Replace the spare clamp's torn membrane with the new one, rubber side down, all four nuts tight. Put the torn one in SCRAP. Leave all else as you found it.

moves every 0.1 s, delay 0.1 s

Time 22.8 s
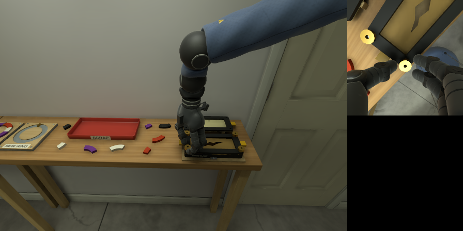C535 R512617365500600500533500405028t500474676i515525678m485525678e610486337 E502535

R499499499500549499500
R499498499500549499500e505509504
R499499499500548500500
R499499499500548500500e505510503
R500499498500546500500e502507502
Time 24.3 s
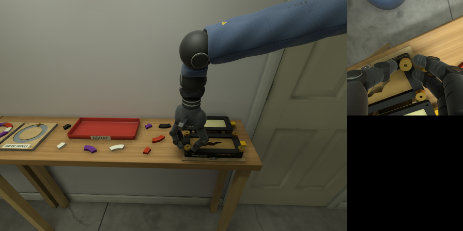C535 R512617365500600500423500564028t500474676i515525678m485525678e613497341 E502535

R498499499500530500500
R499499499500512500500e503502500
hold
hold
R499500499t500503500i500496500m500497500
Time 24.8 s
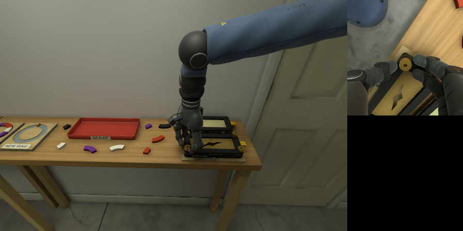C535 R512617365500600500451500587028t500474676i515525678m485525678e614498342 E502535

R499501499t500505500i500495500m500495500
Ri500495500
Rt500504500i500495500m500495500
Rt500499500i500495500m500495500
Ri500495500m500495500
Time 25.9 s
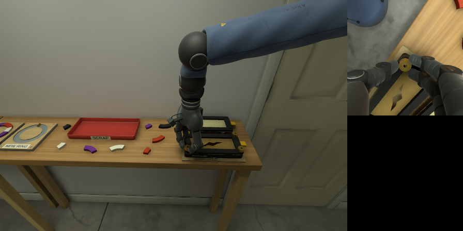C535 R512617365500600500447500585015t500478676i515516678m485515678e614498342 E502535

R499499499500453500500t500512495i500488495m500490496
R499499499500451500500t500513495i500487495m500490496e499493497
R499499499500450500500
R499499499500451500500e499493497
R499499499500451501500t500513495m500490496
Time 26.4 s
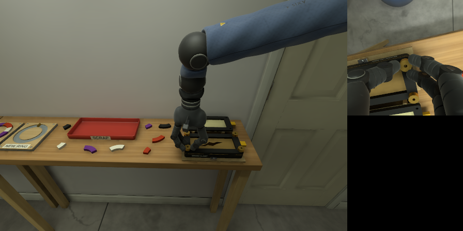C535 R512617365500600500401500513012t500479676i515514678m485514677e612494340 E502535

R499499499500451501500e499492496
R499499499500451500500
R499499499501451500500
R499499499500451500500e498494497
R499499499500451500500
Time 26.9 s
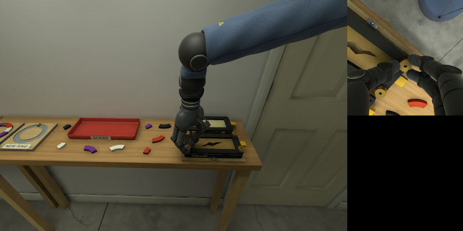C535 R512617365500600500429500430012t500480676i515514678m485513677e610489339 E502535

R499499499500451500500e497492496
R499499499500451501500
R499499498500452500500e497491496
R499499499500452500500
R499499499500451500500e495492497
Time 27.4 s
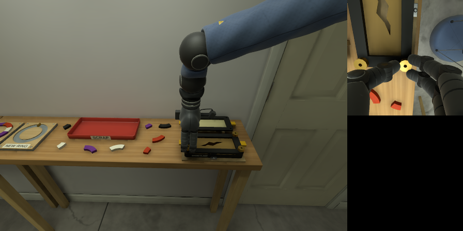C535 R512617365500600500511500401012t500479676i515514678m485513677e607484336 E502535

R499499498500451501500
R499499498500451501500e496492496
R499499499500451500500
R499499498501451500500
R499500498501451500500e495492496
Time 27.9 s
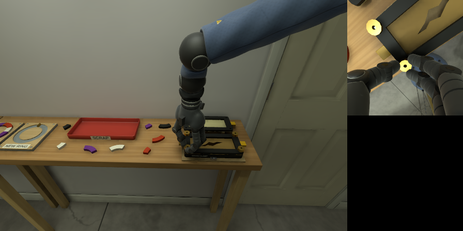C535 R512617365500600500585500448012t500479676i515514678m485513677e605479334 E502535

R499499499500451500500
R499499499500451500500e494492496
R499500498500451500500
R499499498500451500500e494492496
R499499499500451500500
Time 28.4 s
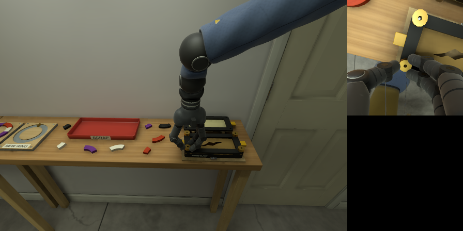C535 R512617365500600500594500535012t500479676i515514678m485512677e601473331 E502535

R499499498500452500500e494492496
R499500498500452501500
R499500498500456501500m500492497e494492496
R499499499500473500500
hold
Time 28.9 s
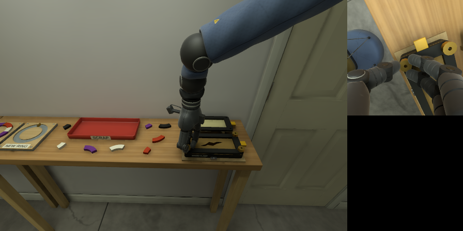C535 R512617365500600500536500593011t500480676i515514678m485513677e598469329 E502535

R499500498500498500500
R499500498500500500500
Rt500510497i500491497m500494498
R498499498t500503499i500497499m500498499
Rt500499500i500501500m500501500
R499499499t500497500i500502500m500502500
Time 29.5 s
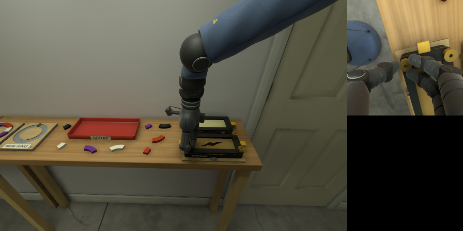C535 R512617365500600500533500594013t500479676i515516678m485514677e598469329 E502535

R499499499500505500500t500496500i500503500m500503500e507509505
R499499499500522500500t500495500i500505500m500505500e518523512
R499499500500540500500i500508499m500509500
R499499500500548500500t500499500m500509500
R498498499500549499500i500504500m500506501
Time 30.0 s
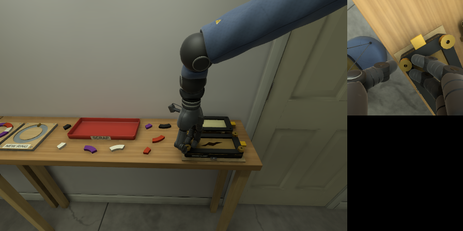C535 R512617365499600500574500568027t500474676i515523678m485523677e604476333 E502535

R498499499500549499500m500502501
R499499499500549499500t500500501e506511505
R499499499500548500500
R499499499500549500500e506510504
R500499500500549499500
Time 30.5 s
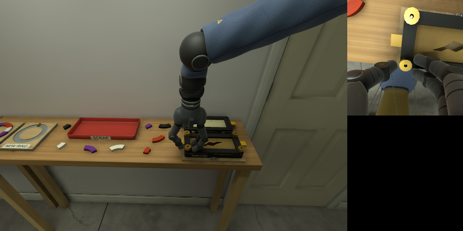C535 R512617365500600500599500483028t500474677i515525678m485525678e607482335 E502535

R499498500500549499500
R499499499500549500500e506511504
R499500499500548500500
R499499499500548499500
R499499499500549499500e504510505
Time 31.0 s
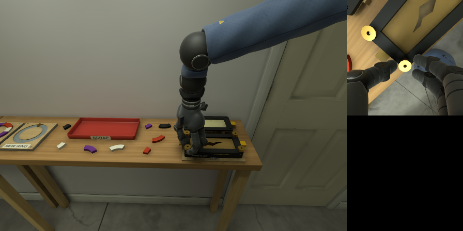C535 R512617365500600500548500412028t500474677i515525678m485525678e609487338 E502535

R499499499500549500500
R499499499500549500500e505511504
R500499499500549499500
R499499499500548499500e503508503
R499499499500547500500e501501500
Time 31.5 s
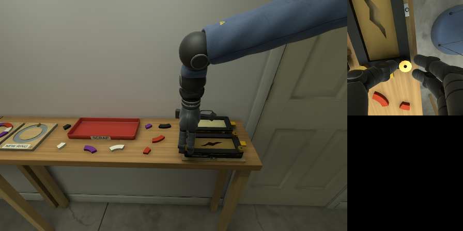C535 R512617365500600500460500408028t500474677i515525678m485525678e611491339 E502535

R499499499500546500500
R499498498500546500500e503505502
R499500498500547500500
R499499499500548500500e504509503
R499499499499549500500
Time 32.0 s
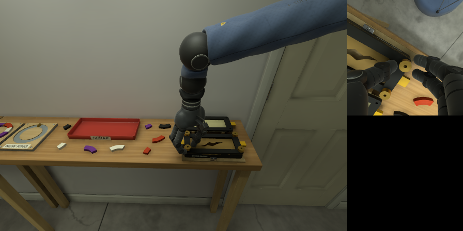C535 R512617365500600501404500472028t500474677i515525678m485525678e613493340 E502535

R499498499500549499500e505509503
R499499499500549499500
R498499499500548500500e504509503
R499499499500548500500
R499499499500549500500e504510503
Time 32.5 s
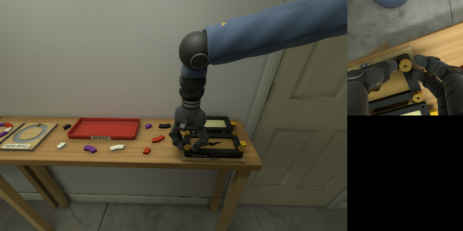C535 R512617365500600500419500558028t500474677i515525678m485525678e614498342 E502535

R499499499500546500500
R499499499500529500500
hold
hold
hold
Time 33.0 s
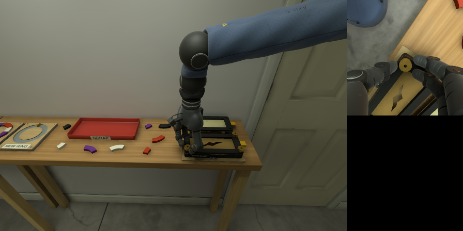C535 R512617365500600500451499587028t500474677i515525678m485525678e615500342 E502535

R499499499500500499500t500506500i500495500m500494500
hold
Rt500506500i500495500m500494500
R499499499t500501500i500495500m500494500
Rt500500499i500495500m500494500
Ri500495500m500494500
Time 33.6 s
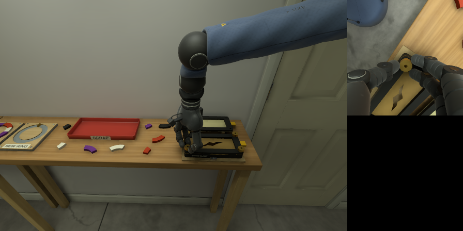C535 R512617365500600500451500587017t500478677i515519678m485517679e614500343 E502535

Ri500495500m500499499
Rt500506498i500498499m500497498
Rt500512496i500495497m500493497
R499499499500497500500t500516495i500491496m500489496
R499499499500480500500t500512496i500493497m500491497e500497498
R498499499500462500500i500492497
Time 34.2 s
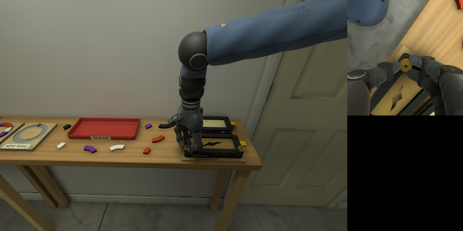C535 R512617365500600500441500581013t500480676i515516678m485514678e614499342 E502535

R498499499500453500500t500512496i500491497m500491497e499493497
R498499499500451500500t500514494i500490496m500490496
R498499499500450500500t500515494i500489496m500489496e499493497
R498499499499451501500
R498499499500451501500e499493497
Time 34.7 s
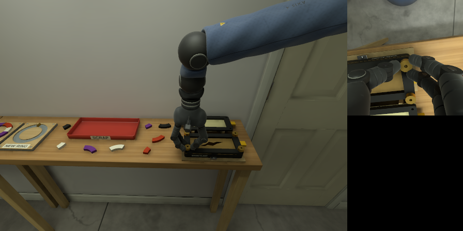C535 R512617365500600500400500505012t500480676i515515677m485514678e613495341 E502535

R498499499500451500500
R498499498500451500500
R498499498500451500500e498494497
R498499498500451501500
R498499498500451500500e498492496
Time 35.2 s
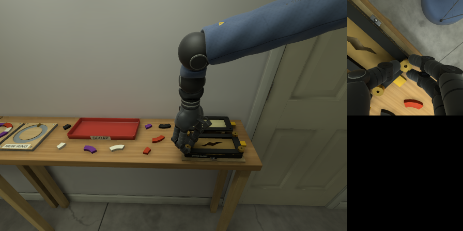C535 R512617365500600500435500424012t500480676i515515677m485513678e611490339 E502535

R499499498500451500500
R498499498500451500500e497492497
R499499498499451500500
R499499498499451500500e497492497
R499499498500451501500
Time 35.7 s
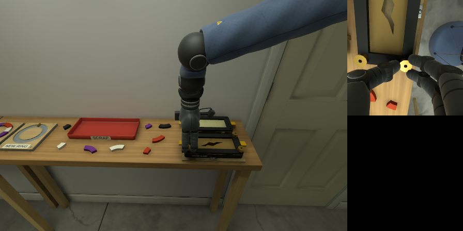C535 R512617365500600500529500404012t500480676i515515677m485513678e608485337 E502535

R499499498500451501500e497492496
R499499498500451500500
R499499498500451500500
R499499498500451500500e496493496
R499499498500452500500
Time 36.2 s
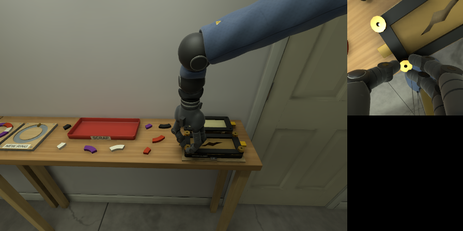C535 R512617365500600500590500456012t500480676i515515678m485513678e605480335 E502535

R500499498500452500500e495491496
R500499498500451501500
R499499499500451501500e495492496
R500499499500451500500
R499499499500451500500e493492496
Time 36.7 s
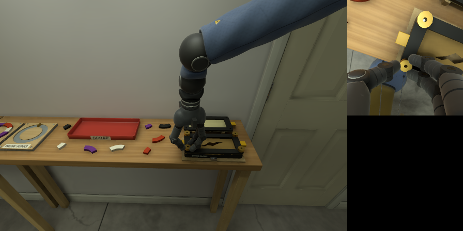C535 R512617365500600500586500551012t500480676i515515678m485513678e602475333 E502535

R499499499500451500500
R499499499500451500500e494492496
R499500499500456500500
R499499499500473500500
hold
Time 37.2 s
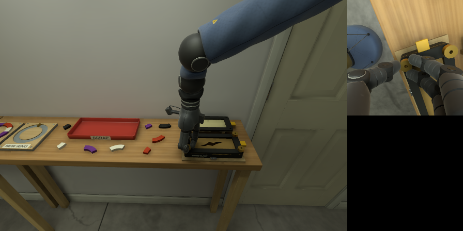C535 R512617365501600500534500594011t500480676i515515678m485513678e599471330 E502535

hold
Rt500509497i500493497m500494498
R499499499500500500500t500505499i500497499m500497499
Rt500499500i500500501m500499500
Rt500499500i500501500m500501500
R498499499500503500500t500497500i500503500m500503500
R498499499500520500500t500497499i500504499m500504499e514519510
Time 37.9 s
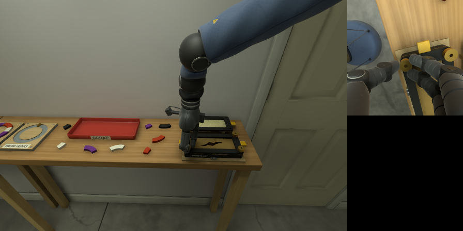C535 R512617365500600500535500594016t500478677i515517678m485515678e599471330 E502535

R499499499500539500500t500494500i500507500m500510500
R500500500500548500500t500497500m500510500
R499499500500549499500m500507500
R498499499500549499500m500502500
R498498499500549499500e506510505
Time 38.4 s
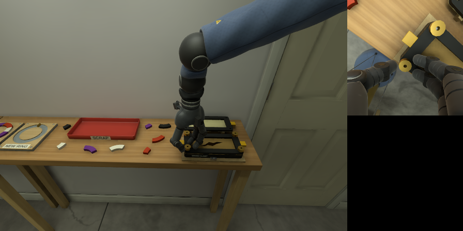C535 R512617365500600500592500538028t500474676i515524678m485525678e606480335 E502535

R499499499500548499500
R499499499500548499500
R499499499500549499500e506511504
R500499499500549499500
R499499499501549499500e506510504
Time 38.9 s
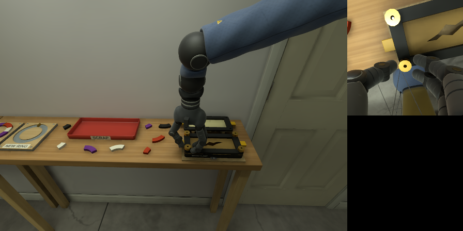C535 R512617365500600499587500451028t500474676i515524678m485525678e608485337 E502535

R499499499501549499500
R499499499500549500500e505510504
R499499499500549500500
R499499499500549499500
R499499499500548499500e504510504
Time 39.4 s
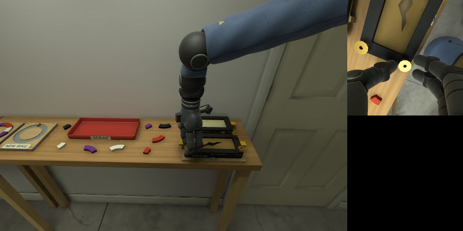C535 R512617365500600500515500401028t500474676i515524678m485525678e611490339 E502535

R499499500500547499500e501500500
R499499499500546499500e502498499
R499499498500546499500
R500499499500547500500e506510503
R500499499500548500500
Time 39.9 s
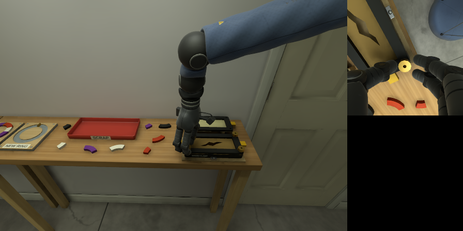C535 R512617365500600500434500425028t500474676i515524678m485525678e612492340 E502535

R499499499500549499500
R498499499500549499500e503509504
R498499499500548499500
R499499498500549499500e505510503
R499499498501549500500
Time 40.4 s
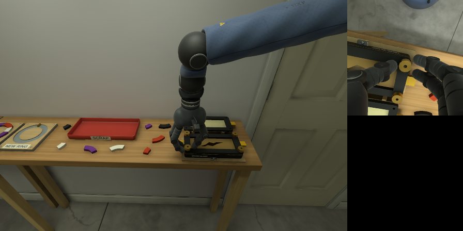C535 R512617365500600499400500506028t500474676i515524678m485525678e613496342 E502535

R499499499501549500500e505509502
R499499499500549499500
R499499499500549499500e503509503
R499499499500546500500
R499498499500530500500
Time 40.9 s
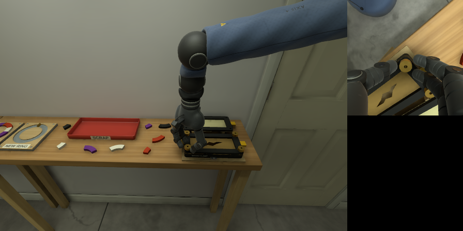C535 R512617365500600500442500582028t500474676i515524678m485525678e615500343 E502535

R499498499500512500500
hold
hold
R499500499t500503500i500497500m500497500e499494498
R499501499t500505500i500495500m500495500e497491497
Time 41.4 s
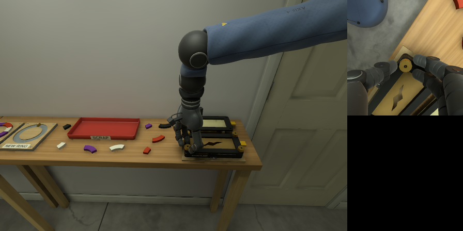C535 R512617365500600500451500587027t500474676i515524678m485525678e614500343 E502535

Ri500495500e499494498
Rt500505500i500495500m500495500
Rt500499500i500495500m500495500
Rt500499500i500495500m500495500
Ri500495500m500495500
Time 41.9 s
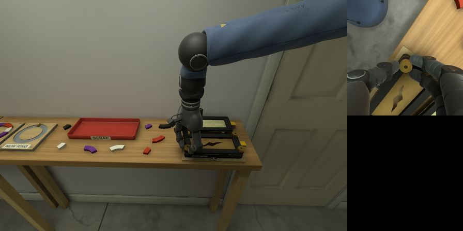C535 R512618365500600500451500587017t500477677i515516679m485516678e614498342 E502535

Rt500501500i500499500m500499500
Rt500507498i500496498m500496498
R499499499500497500500t500513495i500492496m500492496e500498498
R499499499500482500500t500516494i500488495m500489495e497489495
R499498499500465500500
R499498499500456500500e499490496
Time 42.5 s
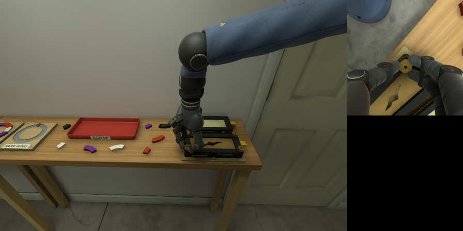C535 R512617365500600500430500572012t500480676i515515677m485515677e612495341 E502535

R499498500500453500500
R499498499500452500500
R499498499500453501500e498495497
R498498499500454501500
R498498499500453500500e502500500
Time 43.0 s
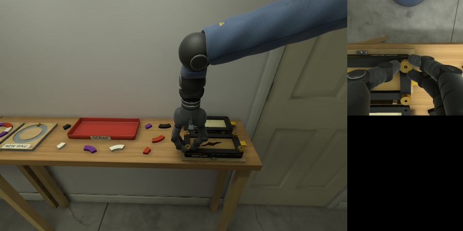C535 R512618365500600500400500493012t500480676i515514677m485515677e611490339 E502535

R498498499500452500500
R498498499500452500500
R498498499500452501500e498493497
R498498499500452501500
R498498498501452501500
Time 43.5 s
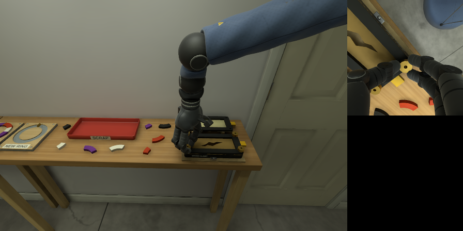C535 R512618365500600500442500418012t500480676i515514677m485514677e610488338 E502535

R498498498501452500500e497492496
R498498498500451500500
R498499498500451500500e495492496
R499499499500452500500
R499498498500452500500e496492496
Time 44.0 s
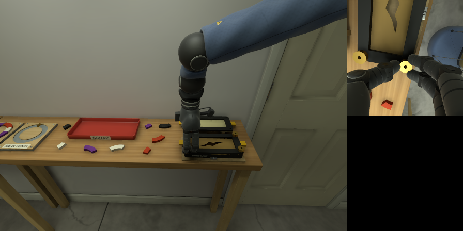C535 R512617365500600500528500404012t500480676i515514677m485514677e607483336 E502535

R499499498500452501500
R499499498500452501500e497492496
R499499498500452500500
R499498498500452500500
R499499498500452500500t500514494m500493498e496493496
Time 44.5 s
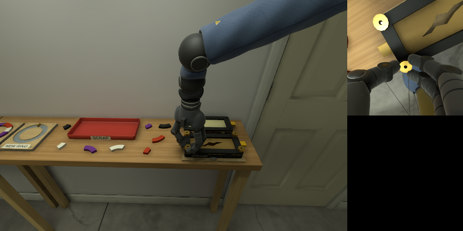C535 R512617365500600500593500462012t500480676i515514677m485514677e604478334 E502535

R499499498500452500500
R499498498500452500500e494491496
R499499499500452501500
R500499499500452501500e495492495
R499499499500452500500
